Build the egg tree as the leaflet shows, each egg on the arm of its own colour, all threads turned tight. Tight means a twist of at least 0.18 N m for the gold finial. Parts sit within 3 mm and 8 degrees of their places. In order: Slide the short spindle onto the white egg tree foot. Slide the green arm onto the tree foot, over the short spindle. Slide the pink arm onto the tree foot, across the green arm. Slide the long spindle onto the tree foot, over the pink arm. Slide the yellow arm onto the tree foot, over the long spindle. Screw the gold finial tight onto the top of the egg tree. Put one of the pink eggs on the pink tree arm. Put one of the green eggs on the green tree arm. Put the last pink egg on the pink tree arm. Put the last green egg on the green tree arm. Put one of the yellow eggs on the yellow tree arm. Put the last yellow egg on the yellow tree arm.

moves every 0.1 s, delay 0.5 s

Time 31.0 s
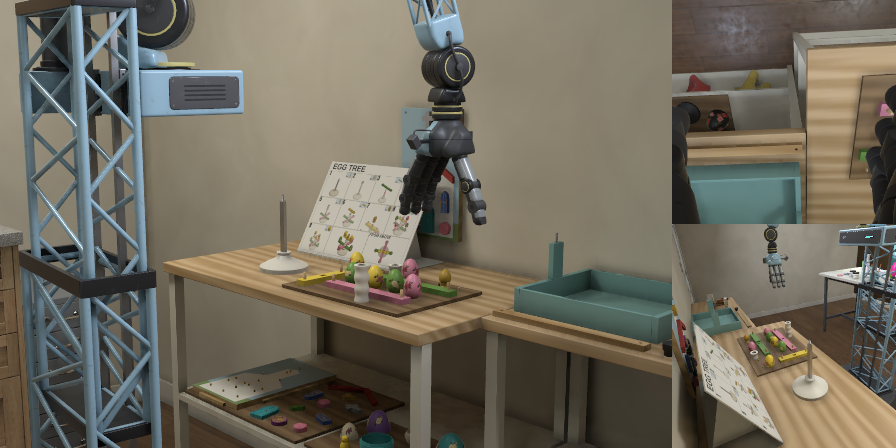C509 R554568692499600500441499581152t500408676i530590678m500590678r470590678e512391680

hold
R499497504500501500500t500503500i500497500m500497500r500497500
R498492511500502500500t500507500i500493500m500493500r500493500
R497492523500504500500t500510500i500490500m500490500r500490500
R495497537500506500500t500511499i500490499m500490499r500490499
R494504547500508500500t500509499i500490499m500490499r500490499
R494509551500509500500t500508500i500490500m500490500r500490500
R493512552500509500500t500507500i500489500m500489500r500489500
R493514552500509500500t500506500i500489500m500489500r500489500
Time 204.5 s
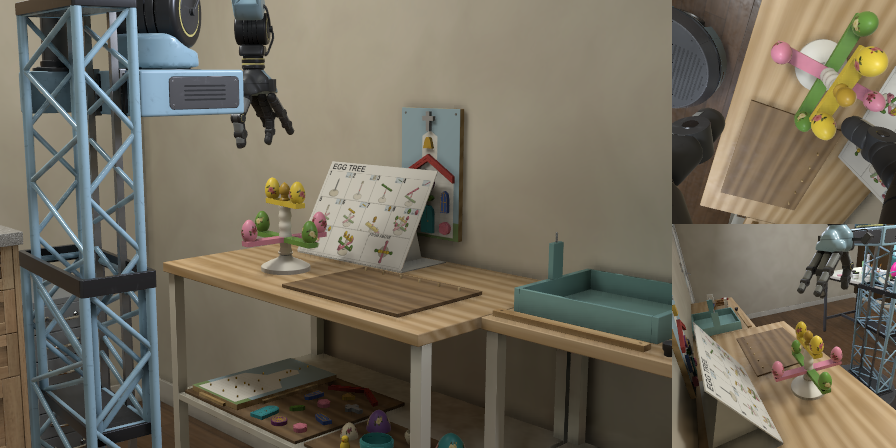C509 R447542836500600500548500587099t500438676i530624657m500560678r470625657e439384760

hold
hold
hold
hold
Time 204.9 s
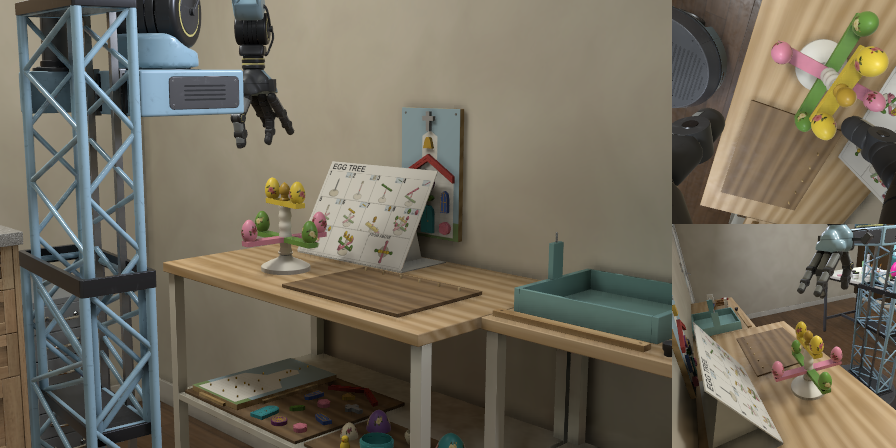C509 R447542836500600500548500587099t500438676i530624657m500560678r470625657e439385760

hold
hold
hold
hold
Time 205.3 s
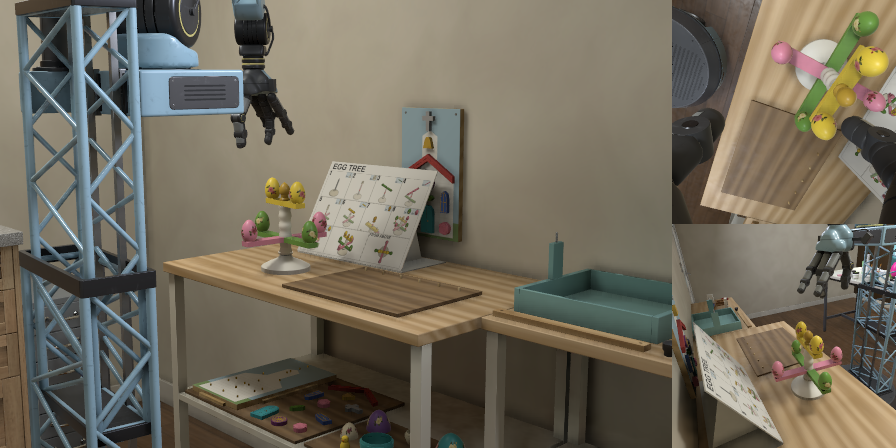C509 R447542836500600500548500587099t500438676i530624657m500560678r470625657e439385760

done
